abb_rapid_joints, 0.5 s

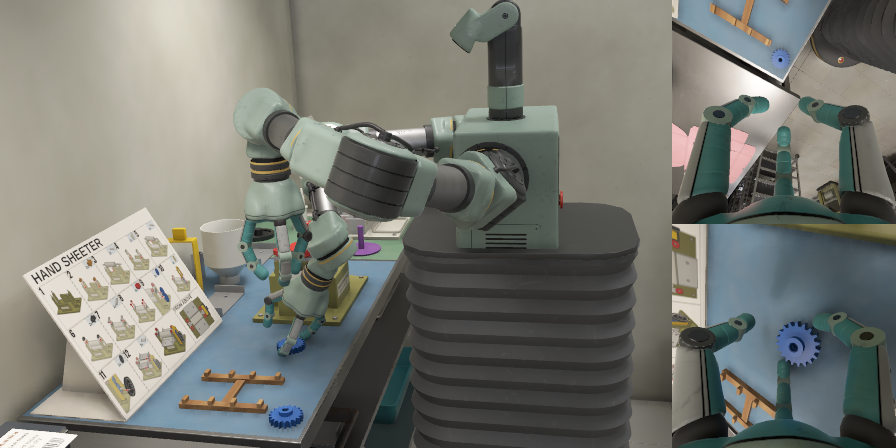R joints 93 -10 -119 102 -149 98 105, 458 79 26, 51 -14 -85, -82 21 -53, 73, tips 0 -45 147, 39 22 146, -39 22 146. L joints 140 70 -120 123 -107 118 -110, 350 360 270, 0 0 -100, -50 -87 0, 39, tips 0 28 146, 24 -14 146, -24 -14 147. Torso joints 388. Base. Camera -51 1418 669, 27 -92 -28, -96 -26 -7
T_ROB_R: MoveAbsJ [93.4,-10.4,-119.2,101.6,-148.5,98.1,105.3], vmax, fine, tool0;
T_ROB_R: g_MoveTo 73.4;
T_ROB_R: Set_thumb [0.0,-44.9,146.8];
T_ROB_R: Set_index [39.1,22.3,146.3];
T_ROB_R: Set_middle [-38.6,21.7,146.4];
T_ROB_L: MoveAbsJ [140.2,70.0,-120.1,123.4,-107.2,118.2,-109.6], vmax, fine, tool0;
T_ROB_L: g_MoveTo 39.5;
T_ROB_L: Set_thumb [0.0,27.7,146.4];
T_ROB_L: Set_index [24.1,-14.0,146.4];
T_ROB_L: Set_middle [-23.9,-14.0,146.7];
Set_torso [387.6];
Set_base [0.0,0.0,0.0];

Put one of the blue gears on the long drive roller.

T_ROB_R: g_MoveTo 35.1;
T_ROB_R: Set_thumb [0.0,-19.3,146.4];
T_ROB_R: Set_index [19.0,11.4,146.4];
T_ROB_R: Set_middle [-26.6,15.7,147.4];
T_ROB_L: Set_thumb [0.0,27.9,146.5];
T_ROB_L: Set_index [23.8,-14.3,146.5];
T_ROB_L: Set_middle [-23.9,-14.2,146.8];
Set_base [0.0,0.1,0.0];
